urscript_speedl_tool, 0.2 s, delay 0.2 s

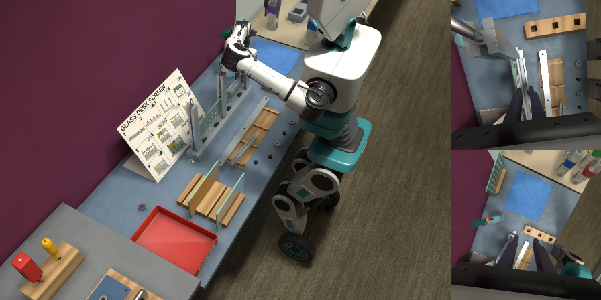R 202 990 1623, 0 100 0, 97 0 -25, 39. L 60 1189 1416, 0 100 0, 87 0 -49, 18. Base. Camera 2108, -1 77 64, 100 1 0

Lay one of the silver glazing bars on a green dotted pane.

speedl(in_tool([0.000, 0.000, 0.000, 0.00, 0.00, 0.00]), a=5) # right
rq_move(178) # right
speedl(in_tool([-0.005, -0.024, 0.002, 0.00, 0.00, 0.00]), a=5) # left
rq_move(255) # left
set_base([0.000, 0.000, 0.00])
